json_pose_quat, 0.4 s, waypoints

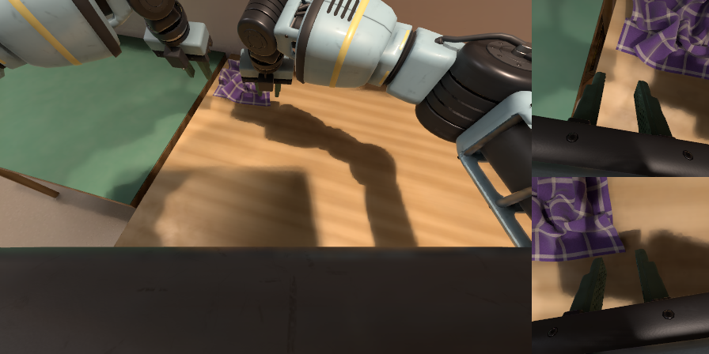R 648 -7 864, 38 -4 -93, -9 -100 1, 33. L 655 161 913, 37 -7 -93, -18 -98 0, 33. Base. Head 0 62. Camera 200 0 1225, 47 0 -88, 0 -100 0
{"right": {"position": [0.648, -0.007, 0.864], "rotation": [0.013, 0.980, -0.046, 0.192], "gripper": 0.033}, "left": {"position": [0.655, 0.161, 0.913], "rotation": [0.018, 0.978, -0.089, 0.188], "gripper": 0.033}, "base": [0.000, 0.000, 0.000], "head": [-0.001, 1.080]}

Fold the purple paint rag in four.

{"right": {"position": [0.656, 0.009, 0.848], "rotation": [0.005, 0.979, -0.052, 0.196]}, "left": {"position": [0.667, 0.155, 0.911], "rotation": [0.018, 0.976, -0.093, 0.197]}}
